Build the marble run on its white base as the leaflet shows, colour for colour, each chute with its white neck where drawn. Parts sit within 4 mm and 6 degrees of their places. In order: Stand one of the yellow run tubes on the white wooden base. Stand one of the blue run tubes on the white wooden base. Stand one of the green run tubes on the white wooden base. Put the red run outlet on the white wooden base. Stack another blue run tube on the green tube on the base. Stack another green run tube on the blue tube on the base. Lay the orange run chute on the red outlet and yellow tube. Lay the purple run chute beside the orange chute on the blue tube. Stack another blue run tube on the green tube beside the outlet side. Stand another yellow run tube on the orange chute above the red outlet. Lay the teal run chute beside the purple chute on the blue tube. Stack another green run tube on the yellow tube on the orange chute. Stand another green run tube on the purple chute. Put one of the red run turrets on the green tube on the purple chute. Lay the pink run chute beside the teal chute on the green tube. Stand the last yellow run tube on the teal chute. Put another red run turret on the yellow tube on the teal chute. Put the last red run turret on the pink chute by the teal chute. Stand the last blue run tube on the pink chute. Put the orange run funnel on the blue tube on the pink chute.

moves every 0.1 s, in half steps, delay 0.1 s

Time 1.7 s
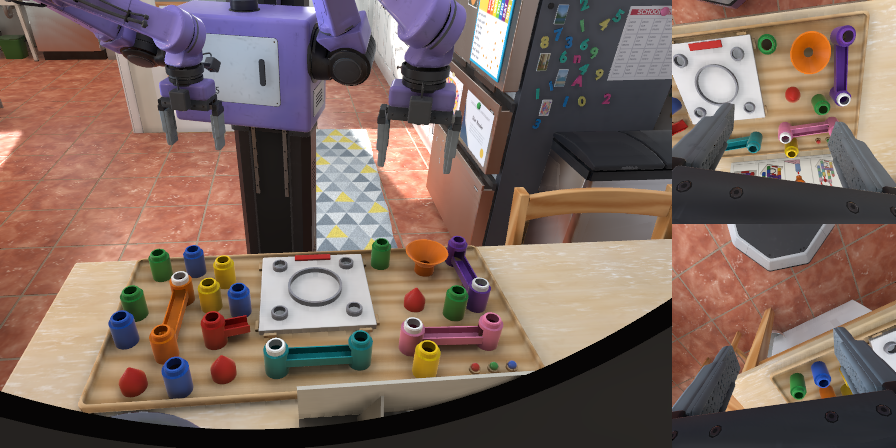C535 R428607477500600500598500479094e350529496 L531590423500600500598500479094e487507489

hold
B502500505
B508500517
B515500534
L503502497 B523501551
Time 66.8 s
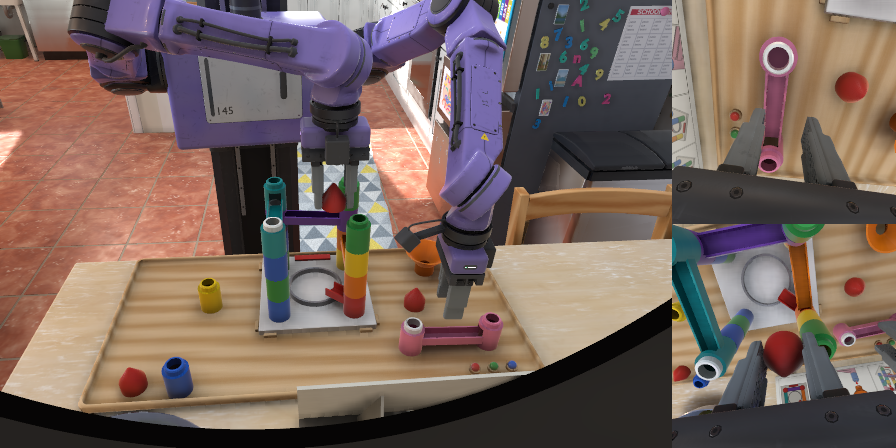C535 R500598410500600500599500510037e420537431 L547636387500600500493500600038e550540459

R527494603500490500500 L501504496
R518498598502490501500
R510506583503490500500
R506510566503492500500 L500500500
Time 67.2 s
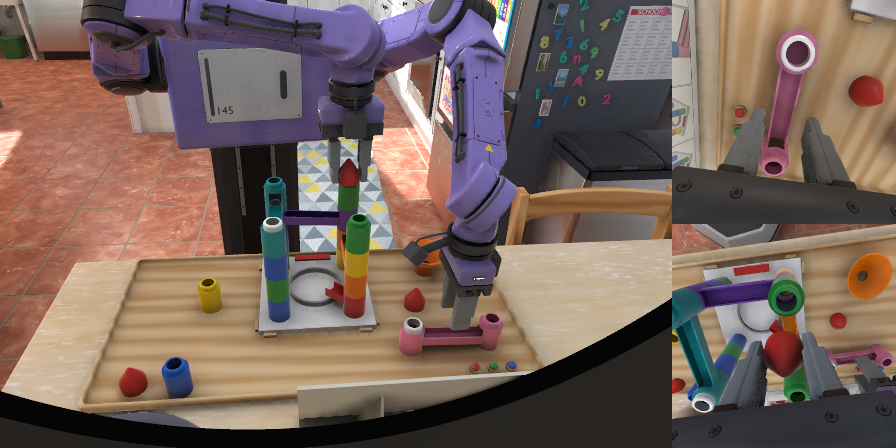C535 R505597428500600499599500516037e422534434 L547638386500600500489500599038e550541459

R503512540501494498500
hold
hold
hold
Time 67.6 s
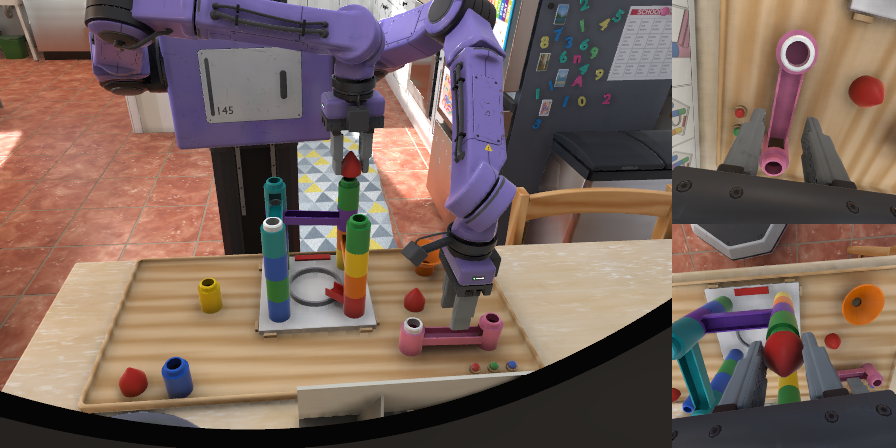C535 R506599435500600500598500520037e422535434 L547638386500600500490500599038e550541459

R498512499 L500524500
R498524499 L500550500
R498532499 L500568500e503542481
R500530500502500501500 L500566497
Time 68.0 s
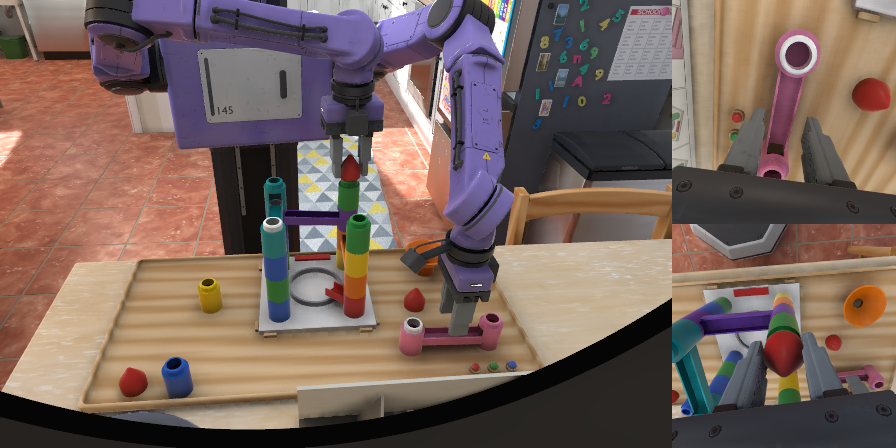C535 R506602434500600500598500520037e422536433 L548644386500600500490500599038e550544457

R500522500 L500548497
R500514503499500502513 L500530500500500500462
hold
R499504502500500500500 L500502500
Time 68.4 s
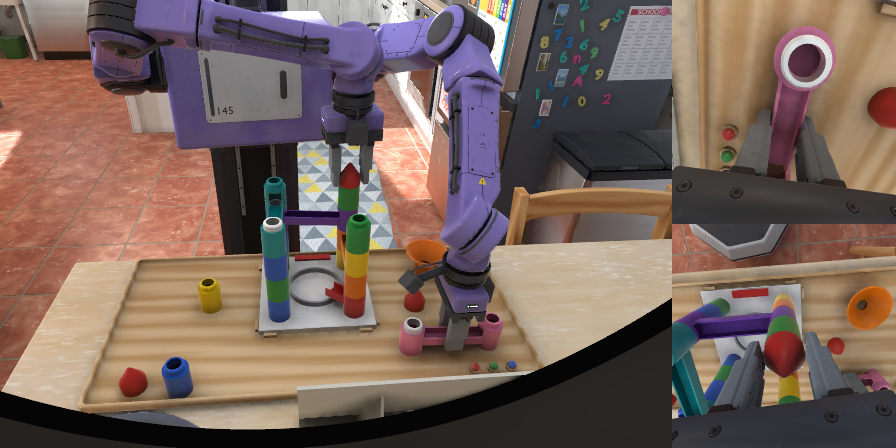C535 R506605435499600500598501520050e423537432 L548650386500600500490500599025e550548455

L500500500
R500490497 L500496500500504500500
R500464500 L500478500500522500500
R497434500 L497458500500544500500
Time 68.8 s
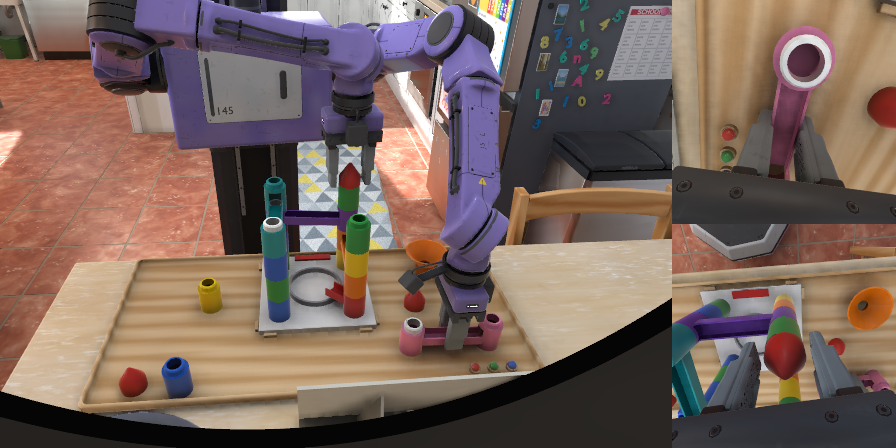C535 R506603434500600501598500520050e423537433 L548650386500600500493500600025e550548455

R480410493 L494436500499562502500
R456408483 L490426505500572500500
R424434465 L485420505500576500500e522470530
R400470453 L479416506500578500500e520470528
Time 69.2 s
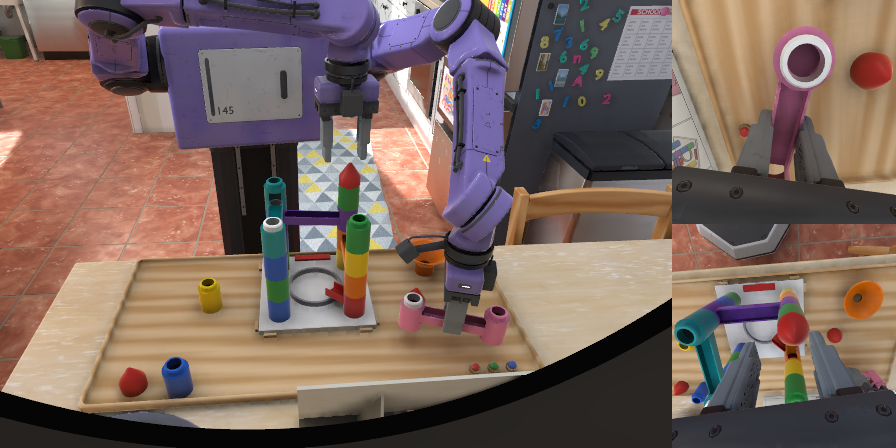C535 R500589432500600500598500520050e416530434 L546638386500600500532500595025e553543459

R384508447 L473418506500580500500e519474527
R381530444 L469418508500582500500e514474526
R383546448e393510483 L462420510501586498500e510478522
R387556449 L458422511501588498500
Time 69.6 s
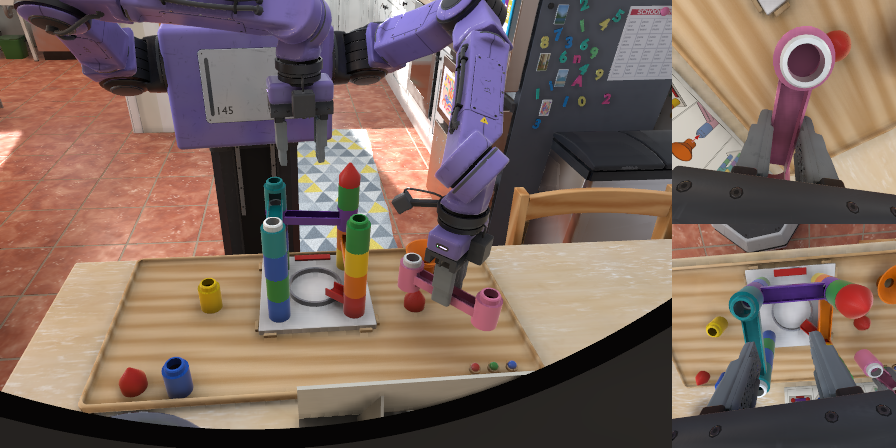C535 R481592423500600500598500520050e397530430 L541624387500600499572501569025e556538464

R393566452 L451426513501588498500
R396574454 L447432515502590501500
R401582456499500502500 L441436515502590501500e504488511
R408588459 L439440515502590501500e503492508
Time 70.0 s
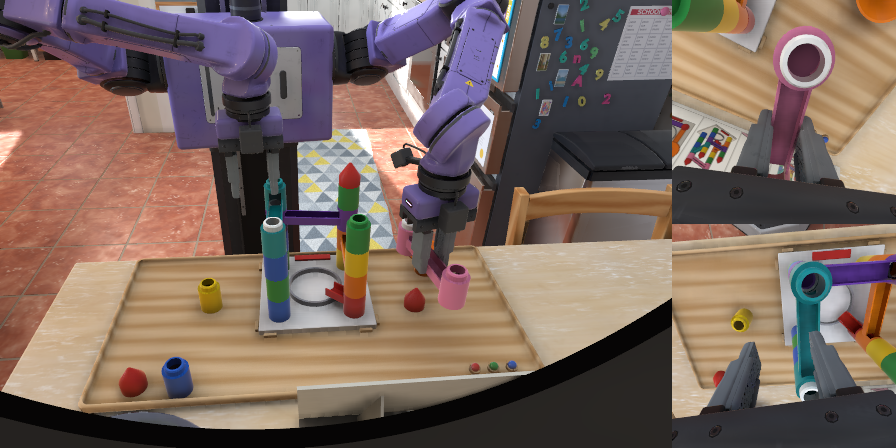C535 R463603415500600500598500520050e381535428 L533612390500600500597500522025e557535467

R417596462 L435444517500590500500e500494506
R426602467 L433448519500590500500e496494502
R437610472 L429452520500590500500e493494499
R452612479 L426456520500588500500e490496494
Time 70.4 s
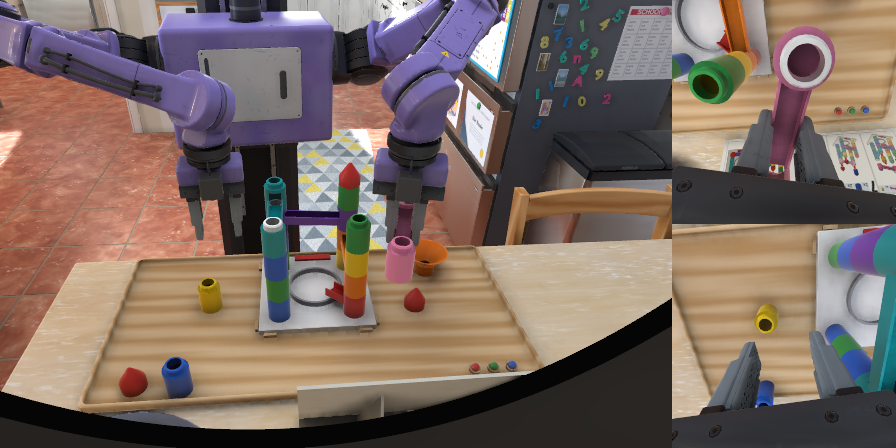C535 R449621409500600500598500520050e371543428 L521603393500600500595500469025e556534468

R469602486 L423462521500588500500e488498489
R483586493 L421466521500586500500e485500487
R493554496 L421472521500584500500e482500484
L419476522500580500500e479502482
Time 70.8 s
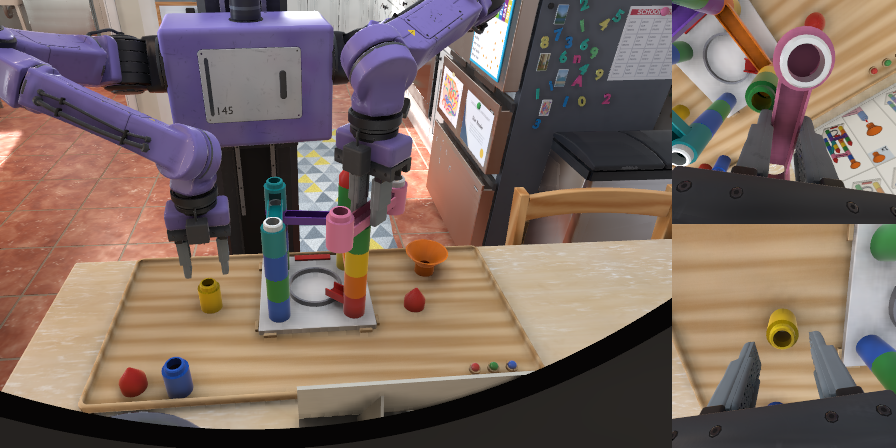C535 R445636407500600500598500520050e370550425 L508597396500600500567500426025e554533466

L423482521500578500500e480506480
L429490520500574500500e482510479
L441502515500572500500e487516478
L455510511500564500500e490518481
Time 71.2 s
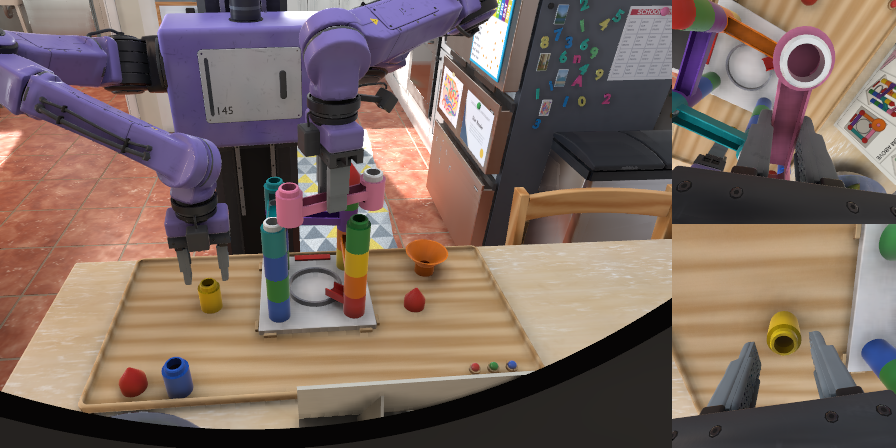C535 R445637407500600500598500520050e370550425 L496594400500600500528500404025e551534463

L473510506500546500500
hold
L497500500
hold
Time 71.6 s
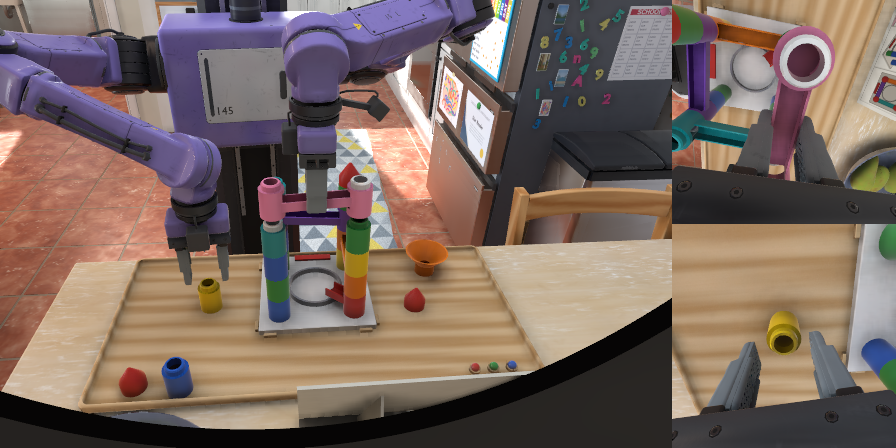C535 R445637407500600500598500520050e370550425 L492596401500600500508500400025e550536461

hold
R500524500 L500512500
R500548500 L499524502502498501500
R499568502 L499534502
R500566500 L500532500
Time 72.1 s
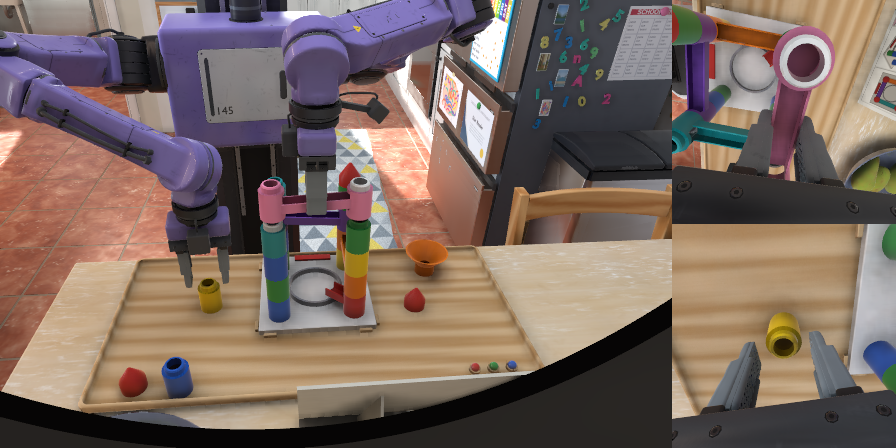C535 R445642407500600500598500520050e371553424 L492598401500600500509500400025e550537461

R498548499 L500524500
R500528500500500497460 L502514501499500502513
R499510502498500499460
R500500500500500500460 L500502500
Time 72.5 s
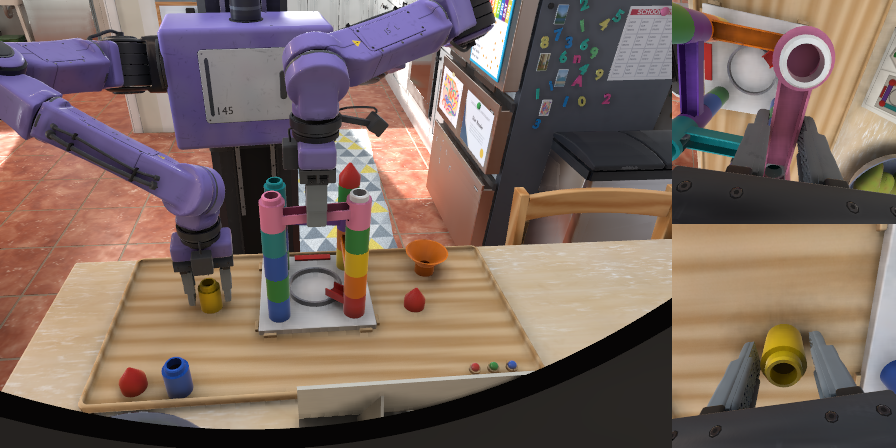C535 R445649407500600500598500520038e372556423 L492602401499600500509500400038e551539460

R500498500500500500490 L500496500500500500500
R500492500500500500490 L498488499
R500464500500500500490 L502462501500498500500
R502428504 L506432502500494500500e497474513
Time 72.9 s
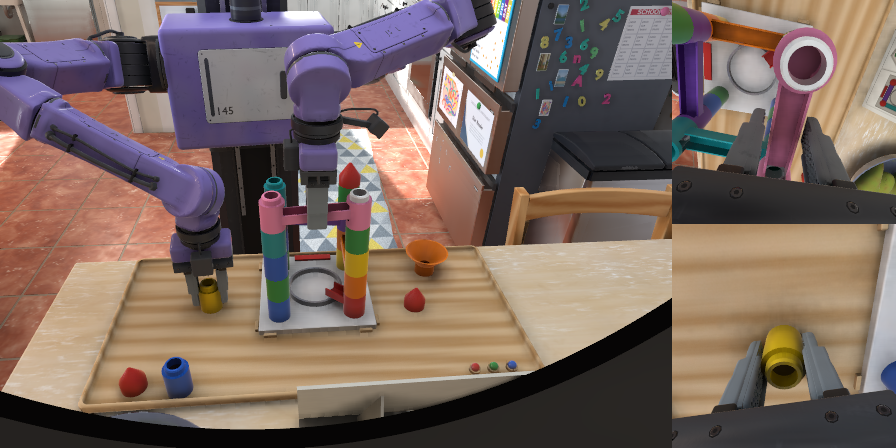C535 R445649407500600500598500520037e372555423 L492601400499600500509500400038e551538461

R506392505 L529406507500486500500e508464528
R512372511 L553400512500478500500e518462540
R520364517 L588430518500472500500e542474552
R530362526 L611472522501470498500e559494560
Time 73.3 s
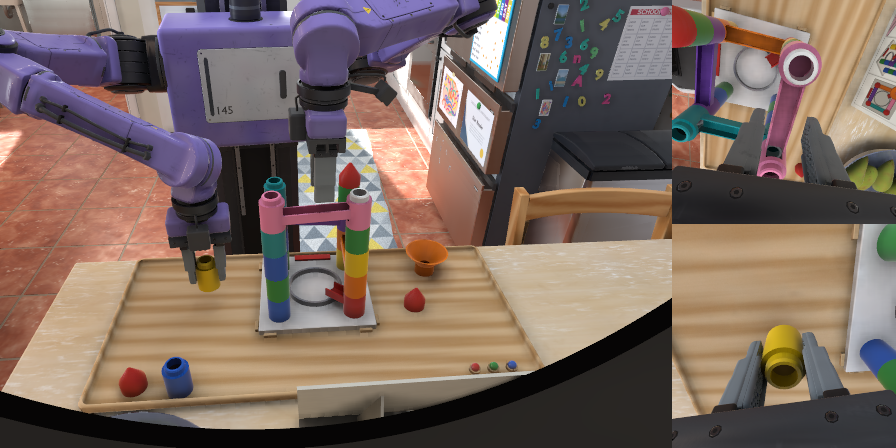C535 R446631408500600500598500520037e369546427 L498586402499600500518500402038e554532467

R541368536 L621522526501468498500e570516556
R551374545 L618556523501466498500e571532552
R563386553 L605584523501464498500
R572396563 L592600519501462498512
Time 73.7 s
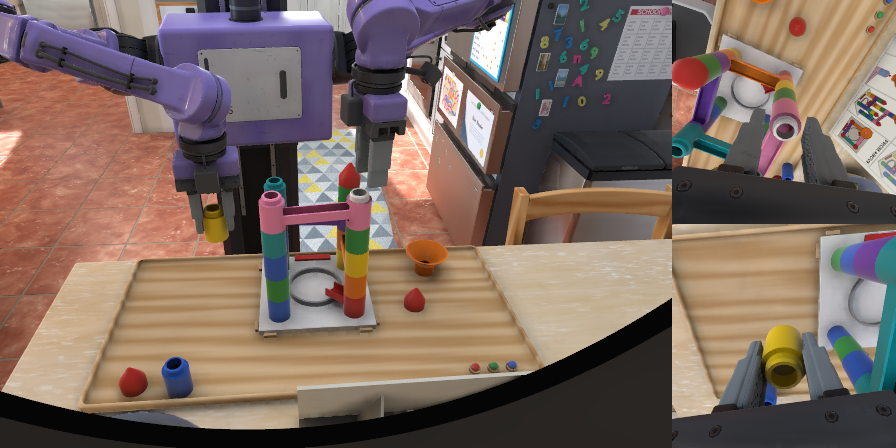C535 R453609414500600500598500520037e373536430 L517589405499600499536500407038e566536476

R583416572 L576612516501462498500
R587434576 L565620514500462500500e540550521
R580468570 L553626512500464500500e533554513
R568492556 L545630510500466500500e527554505
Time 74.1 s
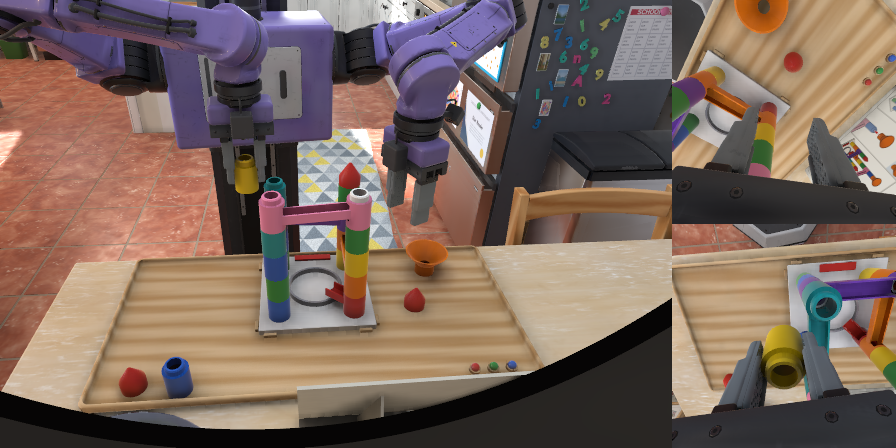C535 R467595426499600500598501520037e386529431 L530609408500600500556500417050e573544480

R541508536 L533632508500466500500e517548496
L521628503500468500500e511544491
L513614503500470500500e503538484
L507592501498472499500e500532484
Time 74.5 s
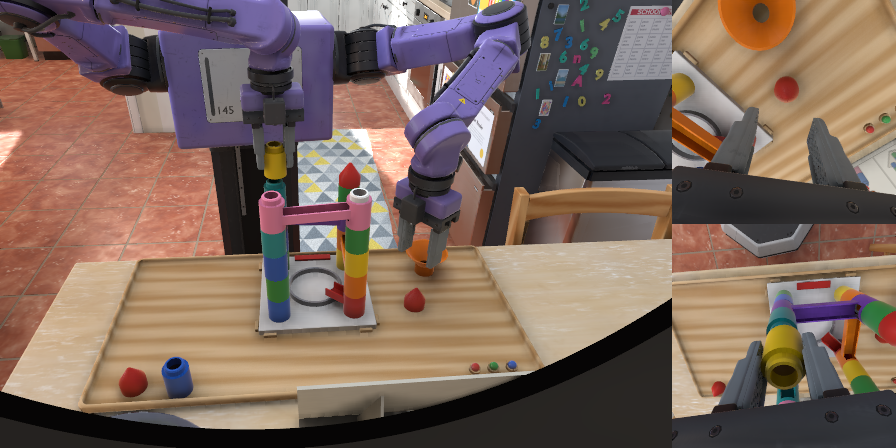C535 R474595432500600500598500520037e391529431 L536631409500600501571501430050e575552479

R500500500 L502556501
hold
L500506500500498500500
hold
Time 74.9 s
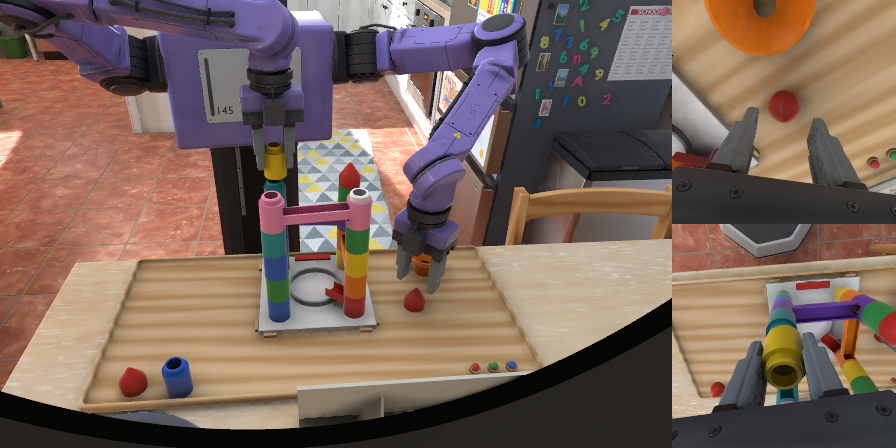C535 R474595432500600500598500520037e391529431 L537641410500600500578500438050e575554477

hold
R497506500 L498508499
R496512499 L500520500
R496518499 L499536502
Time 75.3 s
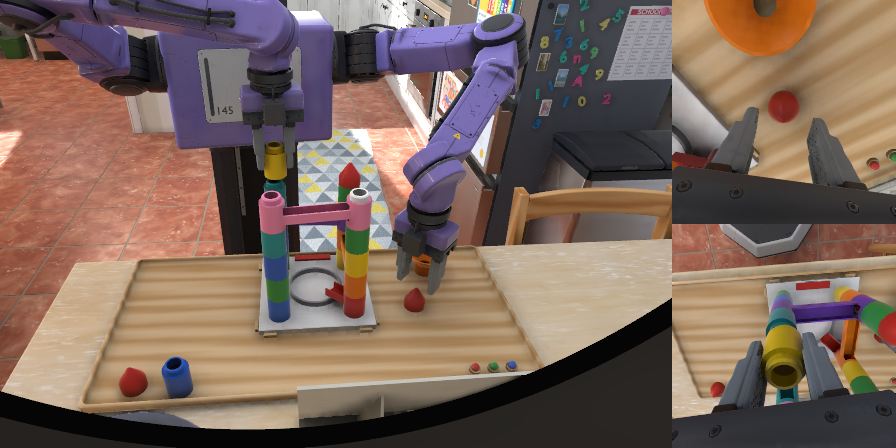C535 R474596432500600500598500520037e391529430 L537641409500600500578500438050e575555477

R498520499 L500548500
R500522500 L500552500
R500522500 L500550500
R499518502 L500538500
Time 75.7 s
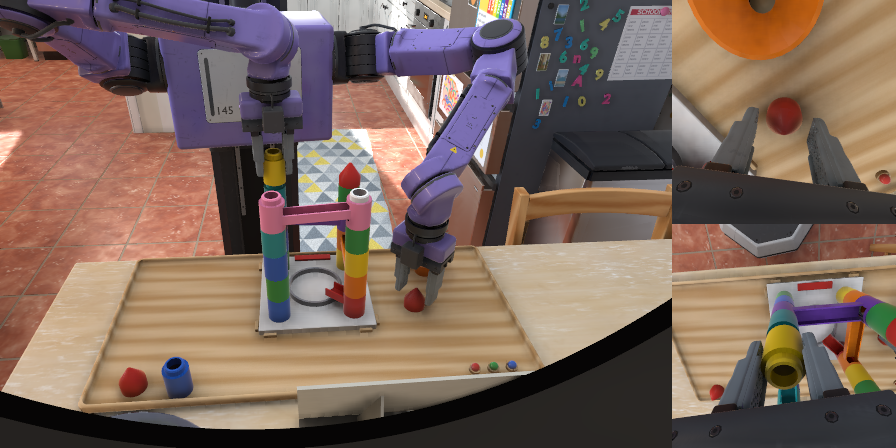C535 R473599431500600500598500520037e391531429 L537649409500600501578500438050e574558474

R499512502501500498513 L499524502499500502460
L500510500499500502460
R500502500 L500502500500500500460
L500496500
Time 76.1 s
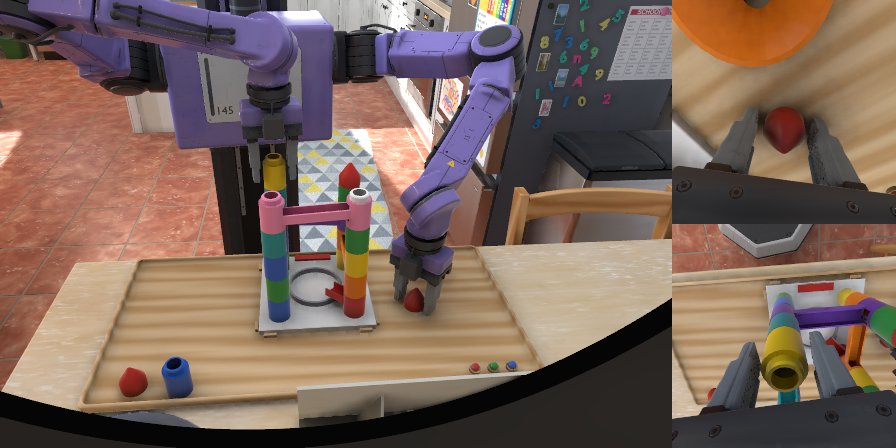C535 R473601432500600501598500520050e390532429 L537653409499600500578501438050e574559474

R500490500 L500490500
R500462500 L500462500498500499463e508490515
R500430500 L500432500
R497396497 L500396500
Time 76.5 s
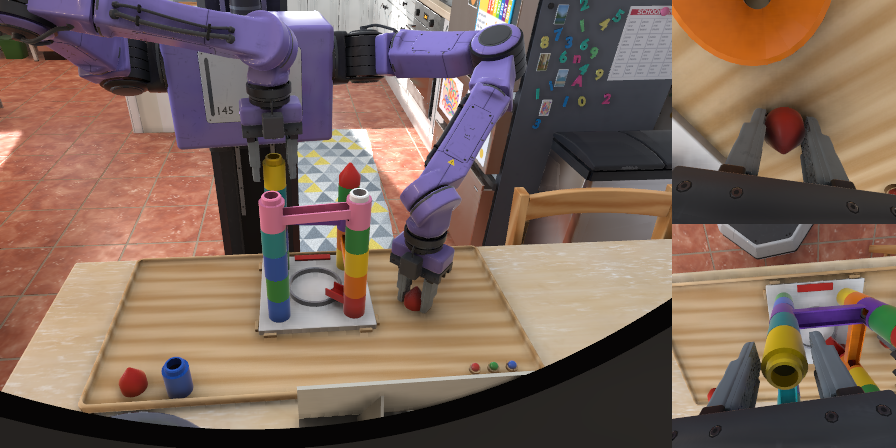C535 R473598431500600501598500520050e390530430 L537650409500600500578500438037e575557475

R491390489 L497378503500498500500
R472434462500504500500 L486368504502490501500e500448527
R451496431499506502500 L474370509502482501500e494446522
R434550408500510503500 L453376514503472500500e487442515
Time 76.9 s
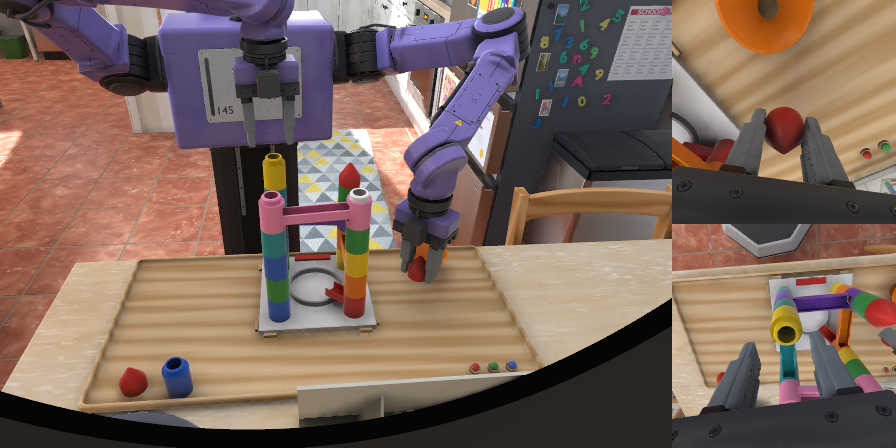C535 R471583428501600500598499519050e386526434 L536630410500600499580500440037e575549480

R430572401500512500500 L435384520503468500500e476436509
R433580404500512500500 L418394527503464500500
R434582408500514500500 L407404533503462500500
R436582409499514502500 L399414536502460501500
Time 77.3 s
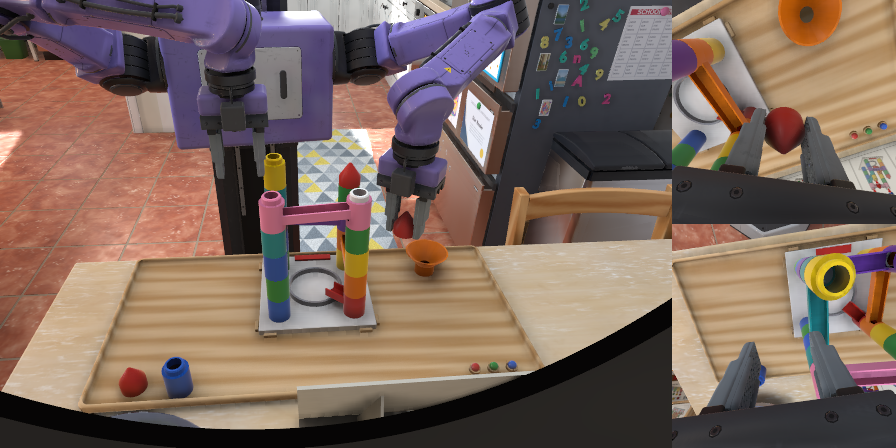C535 R459594412501600501599499512050e377533431 L525610413500600499590500456037e571538482

R434582408499514502500 L393422537500458500500e449430495
R434584408497514500500 L388430537502458501500e441432494
R437586408497514500500 L385434540502458501500e434434493
R437586411497514500500 L381442542502458501500e427434495
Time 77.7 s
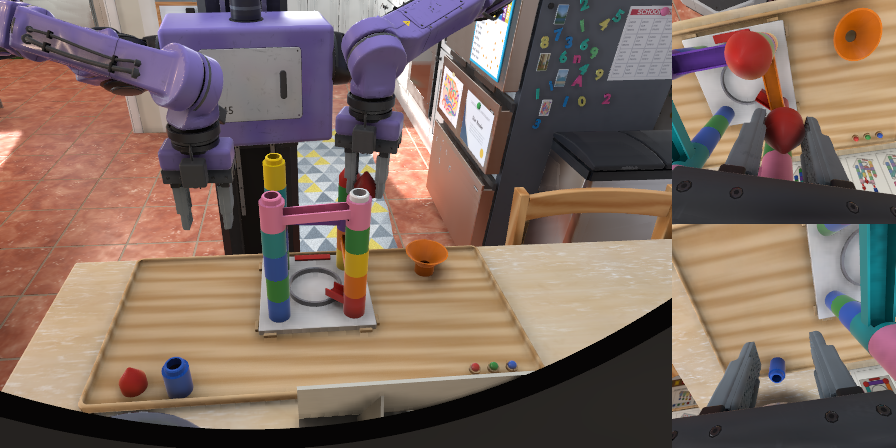C535 R448608396500600501600500504050e372540428 L507597420500600499598500479037e561526481

R437586411500514500500 L380446543500460500500e422436495
R437586411500514500500 L378454542500460500500e416440496
R437588411498514499500 L379464541502462501500
R439586412497514500500 L395480535502464501500
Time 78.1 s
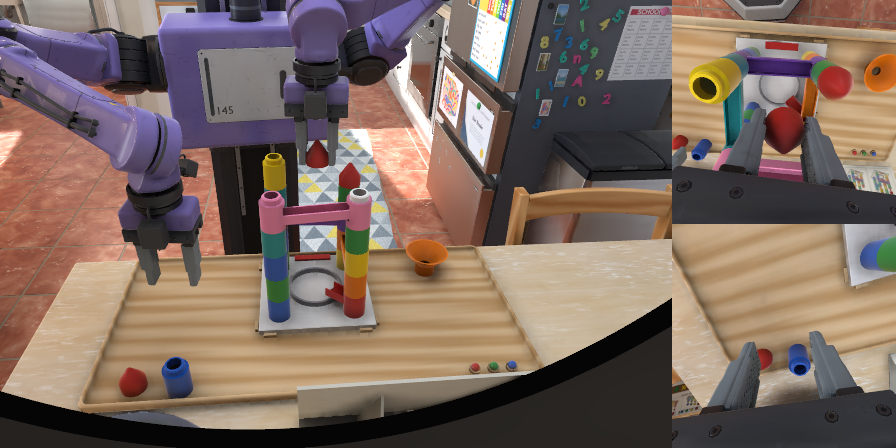C535 R437623381500600501600500496050e370549426 L487588427501600499600499503037e547515481

R442584415497514500500 L414494528502468501500
R450572424497512500500 L447502518500478503500
R459560438497512500500
R475536462
